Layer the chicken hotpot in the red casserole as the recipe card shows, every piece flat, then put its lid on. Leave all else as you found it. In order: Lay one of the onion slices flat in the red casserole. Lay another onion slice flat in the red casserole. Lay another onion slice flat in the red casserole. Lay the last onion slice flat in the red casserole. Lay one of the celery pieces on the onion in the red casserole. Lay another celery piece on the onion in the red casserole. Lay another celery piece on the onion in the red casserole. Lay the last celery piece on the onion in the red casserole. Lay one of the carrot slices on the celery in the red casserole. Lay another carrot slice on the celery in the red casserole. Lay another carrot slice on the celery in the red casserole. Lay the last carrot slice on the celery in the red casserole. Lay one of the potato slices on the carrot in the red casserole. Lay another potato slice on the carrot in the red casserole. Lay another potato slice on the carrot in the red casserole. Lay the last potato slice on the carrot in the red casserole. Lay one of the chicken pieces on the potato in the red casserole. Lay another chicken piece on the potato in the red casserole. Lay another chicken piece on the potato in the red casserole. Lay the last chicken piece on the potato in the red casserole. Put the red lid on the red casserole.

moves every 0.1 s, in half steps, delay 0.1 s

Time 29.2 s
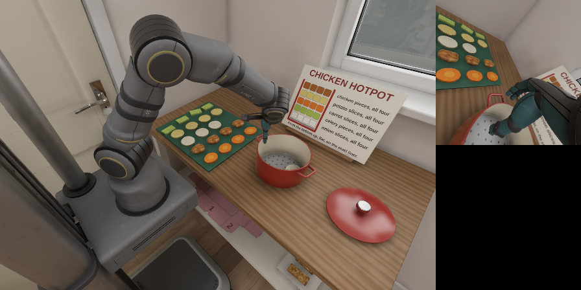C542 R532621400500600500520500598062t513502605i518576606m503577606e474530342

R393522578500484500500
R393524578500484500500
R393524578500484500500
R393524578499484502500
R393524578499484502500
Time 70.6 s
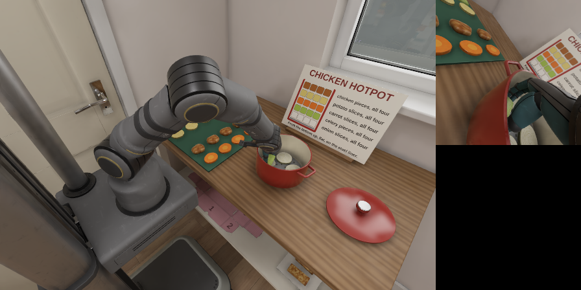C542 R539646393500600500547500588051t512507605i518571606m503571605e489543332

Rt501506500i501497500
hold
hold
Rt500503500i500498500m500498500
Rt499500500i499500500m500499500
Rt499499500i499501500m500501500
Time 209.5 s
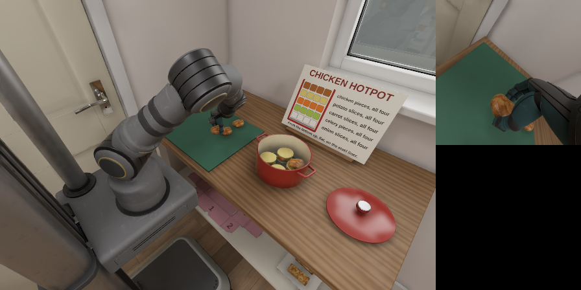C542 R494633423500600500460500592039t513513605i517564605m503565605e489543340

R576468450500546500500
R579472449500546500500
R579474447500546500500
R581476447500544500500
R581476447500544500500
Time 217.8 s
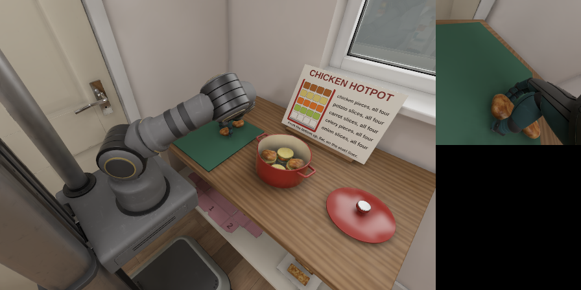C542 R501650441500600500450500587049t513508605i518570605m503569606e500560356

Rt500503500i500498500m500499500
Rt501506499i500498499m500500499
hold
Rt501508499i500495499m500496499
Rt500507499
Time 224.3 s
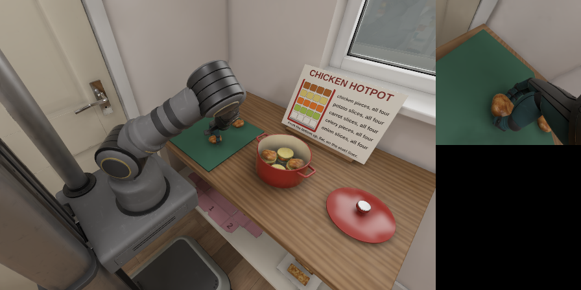C542 R490648428500600500464500593038t513514604i518565605m504564605e495550346

R522418484500522500500
R529424476500534500500
R535440472499542502500
R538458471499546502500
R541470472500548500500
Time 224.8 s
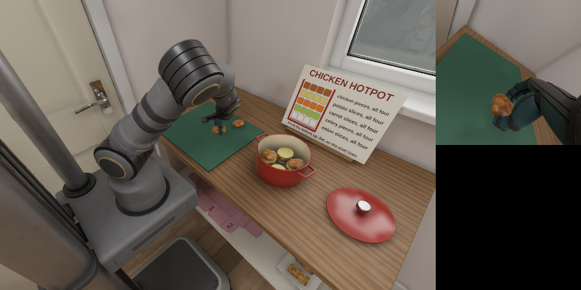C542 R495634424500600500484500599038t513514604i518565605m504564605e486539340

R546476478500548500500
R549482481500548500500
R553484488500548500500t499506499
R554488491498550499500
R555488493498550499500
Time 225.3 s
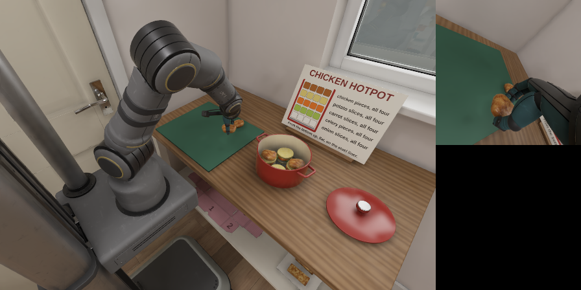C542 R505629419499600500520500598038t513514604i518565605m504564605e477532339

R555488493500550500500
R556488492500548500500
R554488491500548500500
R553488488498548499500
R552486484499548497500
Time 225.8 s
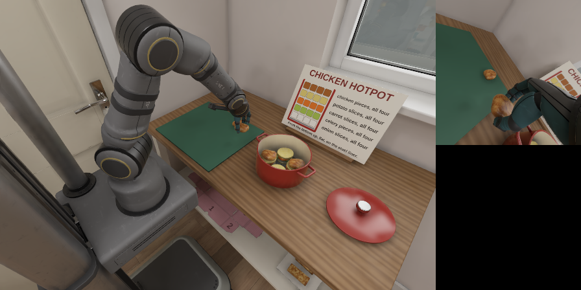C542 R517627417499600500554501584038t512514604i518565605m504564605e469528348

R550484477501548498500
R548484472501550498500
R543484466500550500500
R538486462498550499500
R536486455498548499500
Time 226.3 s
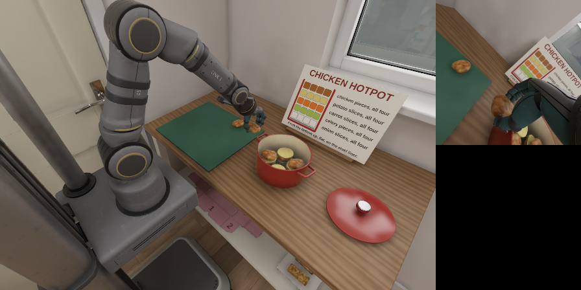C542 R526624412499600500580500560038t512514604i518565605m504564605e461526358

R531486452498548499500
R528488448498550499500
R524488449498550499500
R522488448498550499500t501507500
R522488448499550497500
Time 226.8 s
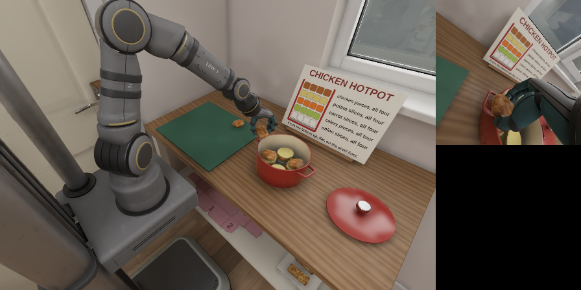C542 R532621402499600500596501527038t512514604i518565605m504564605e453526366

R522488448499550497500
R522488448500548500500
R526490450500548500500
R533494448500548500500
R545502448498546499500
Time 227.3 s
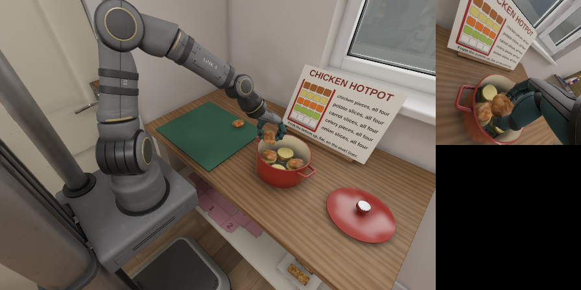C542 R537619391499600501600501491038t513514605i518565605m504564605e448528373

R555512449498540499500
R550528460500528500500
R535538472500514500500
R517530487
R506516494
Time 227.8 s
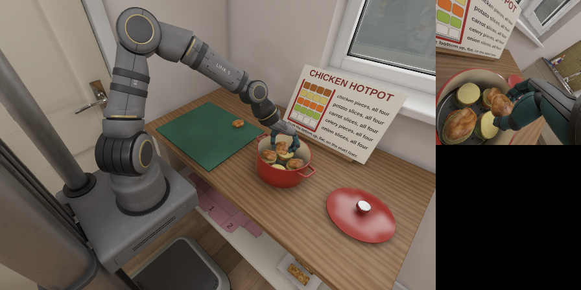C542 R546623383500600500595501469038t513514605i518565605m504564605e454534381

hold
hold
hold
R496514492
R493530485
R488548475
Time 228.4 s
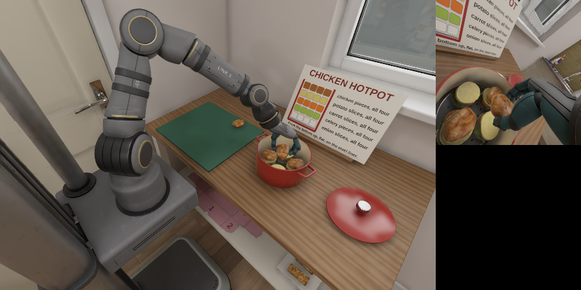C542 R546625382500600500595500469038t513514605i518565605m504564605e455535381

R488558473
R489558477
R493554485
R496540492
R499530497
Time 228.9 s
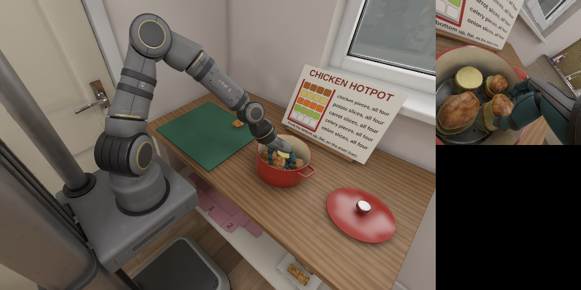C542 R544636377500600500595500469038t513514605i518565605m504564605e459538384

R501516498
hold
hold
hold
Rt501505499i500497500m500498499
Rt500502500i500499500m500499500
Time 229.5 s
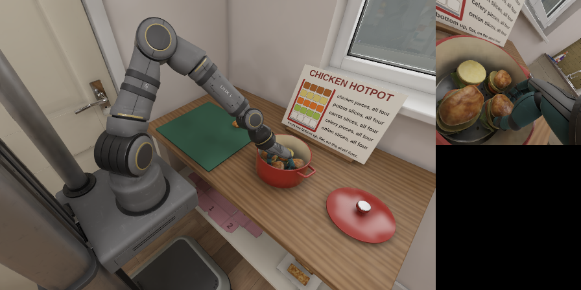C542 R544640377500600500595500469038t513514605i518565605m504564605e461540385

Rt500499500i500501500m500501500
Rt500499500i500501500m500502500
Rt500498500i500502500m500502500
Rt500498500i500503500m500503500
Rt500495500i500505500m500505500
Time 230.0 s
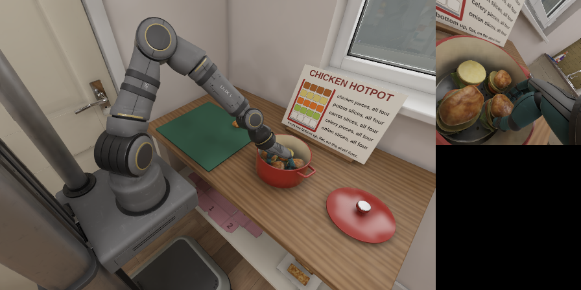C542 R544640377500600500595500469042t513512605i518566605m504566605e461540385

Ri500504500
Rt500497500i500502500
hold
R500498500
R502482501
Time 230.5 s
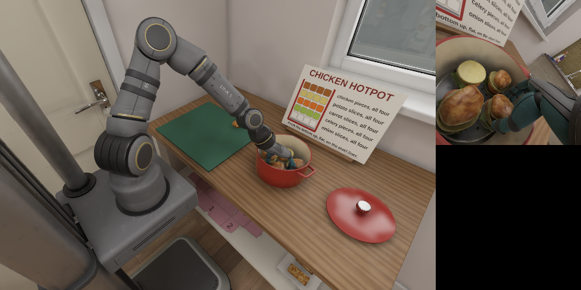C542 R544640377500600500595500469050t513508605i518571605m504570605e461540385

R503462503
R508432513
R512412525500502500500
R511406542
R508416558500504500500
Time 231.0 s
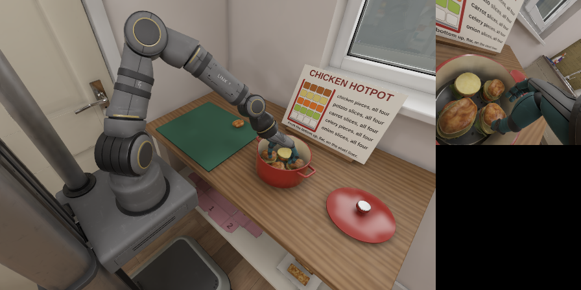C542 R545629380500600500595500468051t513507605i518571605m504571605e457536382

R498444580500506500500
R489472600500508500500
R484498615498510499500
R481516624500510500500
R476526627500510500500
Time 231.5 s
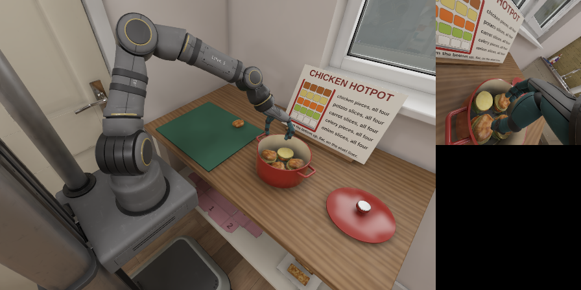C542 R543620399500600500593500463051t513507605i518571605m504571605e450538387

R468530626500510500500
R457528621500510500500
R446528615500510500500
R433528608502510501500
R427528604502510501500
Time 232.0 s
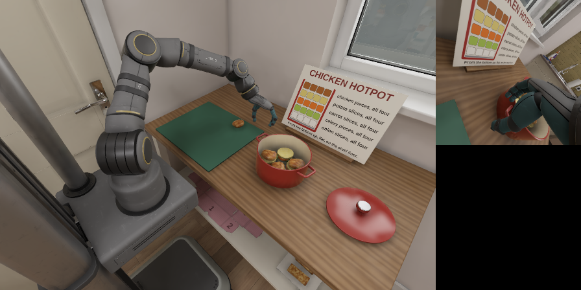C542 R535626425500600499590500456051t513507605i518571605m504571605e446550398

R423530603500508500500
R425532601500508500500
R435538596500508500500
R449544588
R467546567
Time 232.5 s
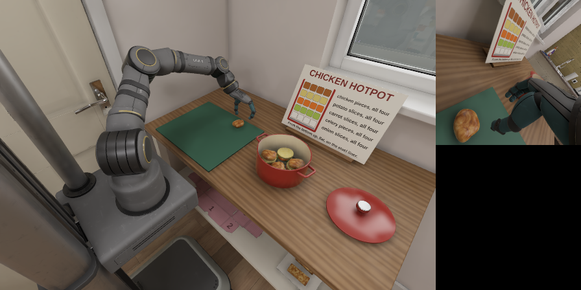C542 R519633447500600499587499450051t513507605i518571605m504571605e442561405

R481544542
R494530519
hold
hold
hold
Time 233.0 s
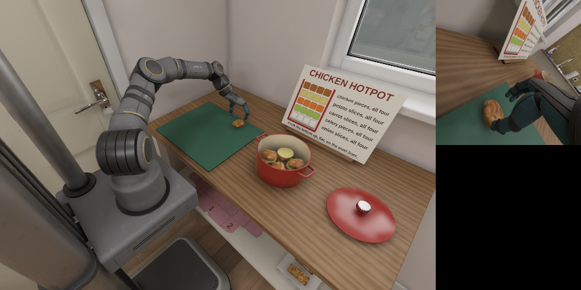C542 R516640455500600500587500450051t513507605i518571605m504571605e444570408

R500514500502504501500t500497499i500504500m500504500
R500530500500506500500
R500542500500508500500t500497500
R503544499t500498500
R503538499502504501500
R501528498
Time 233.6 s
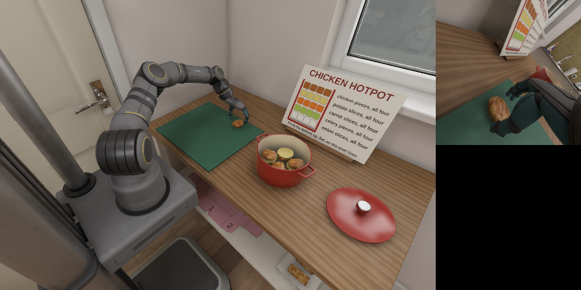C542 R515646455500600499585500447057t513504604i518574605m504574605e445574408

R501516498
hold
hold
hold
Rt500503500i500497500m500497500
Rt500509500i500491500m500492500
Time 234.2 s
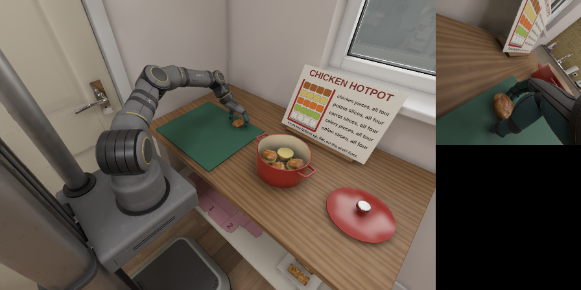C542 R515650455500600500584500446058t513504604i518574605m504574605e446576409

Rt500513500i500488500m500488500
Rt500512500i500488500m500488500
Rt500501500i500499500m500499500
Rt501504500i500498500m500502500
Rt501506499i500498499
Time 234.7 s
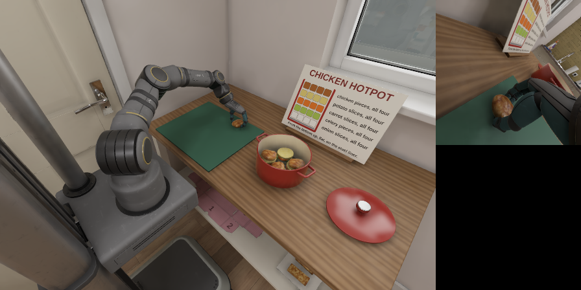C542 R515650455500600500584500446040t512512605i518565606m504564605e446576409

Rt501508499i499495499m500498499
Ri499494499
hold
Rt500506499i500493499m500498500
hold
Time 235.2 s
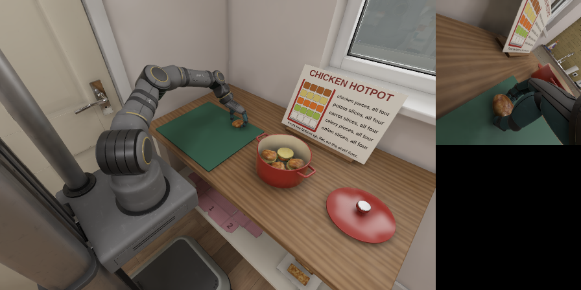C542 R515650455500600500584500446038t513514604i517565605m503564605e446576409

R501496498
R501480498
R503460497
R509430486
R519410470
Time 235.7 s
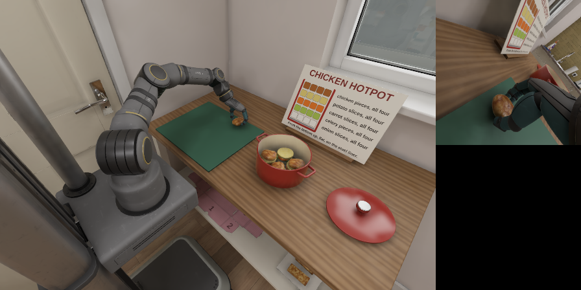C542 R516646455500600500584500446038t512514604i518565605m503564605e445574408

R535408442500498500500e484428480
R550420416497496501500e485430476
R561438394497496501500
R566452387500496500500
R570462382500496500500
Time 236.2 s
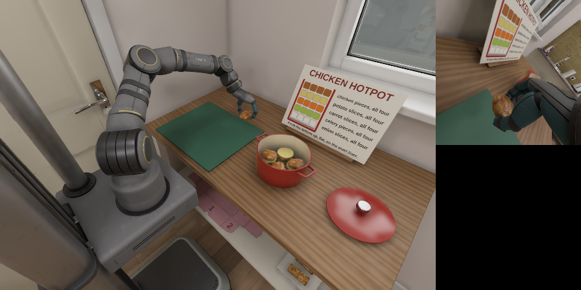C542 R524629440500600500585500448038t512514604i518565605m503564605e443560404

R570466382500496500500
R572466381498496499500
R570466380498496499500
R570468380500496500500
R570472382500496500500
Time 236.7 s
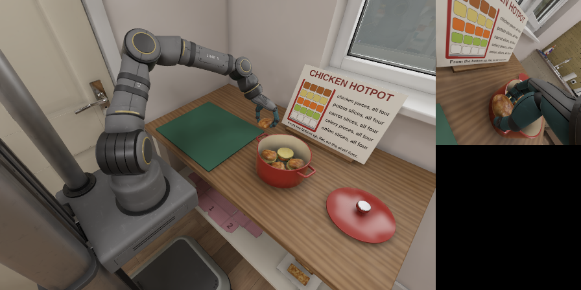C542 R539622415500600500587500451038t512514604i518565605m503564605e447548397

R565486391500496500500
R558504406
R540524431
R525534458
R511528480
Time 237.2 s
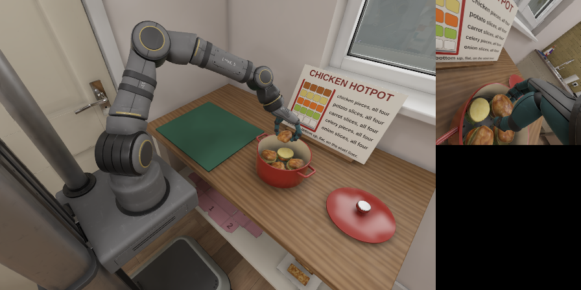C542 R551622394499600500588500453038t512514604i518565605m503564605e456543391

R504516493
hold
hold
hold
R506514508
R511530517
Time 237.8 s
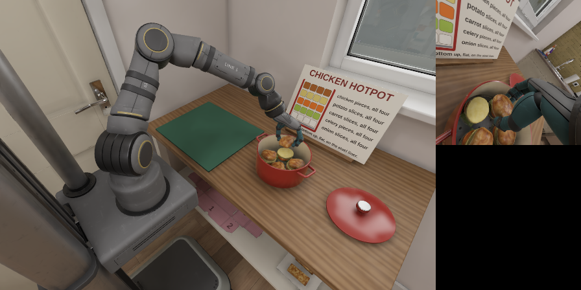C542 R552625393500600500588500453038t512514604i518565605m503564605e458544391

R515550524
R514560526
R512560521
R507552515
R504540506
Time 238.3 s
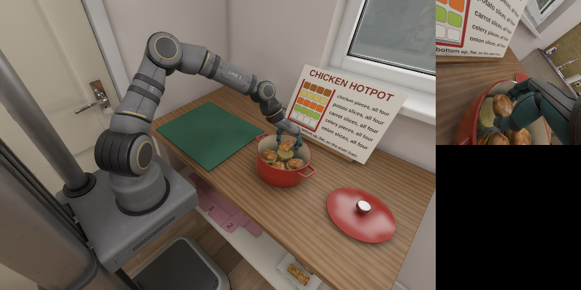C542 R555634397500600500588500452038t512514604i518565605m503564605e462551395

R501528503
R502516501
hold
hold
R501500498
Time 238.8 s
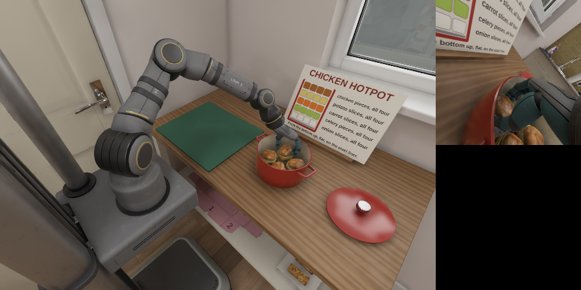C542 R555640398500600500588500453038t512514604i518565605m503564605e463555397

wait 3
Rt501503500i500497500m500499500
Rt499500500i500499500m500499500
Rt500499500i500501500m500501500
Rt500498500i500502500m500502500
Rt500498500i500503500m500503500
Rt500497500i500503500m500504500
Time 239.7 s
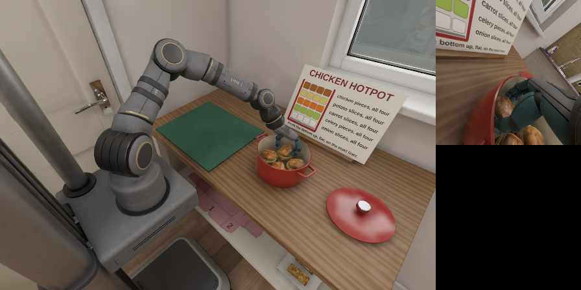C542 R555640398500600500588500453041t512512604i518567605m503565605e463555397

hold
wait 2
Rm500501500
R501490498t501500500
R501472498
R496444492
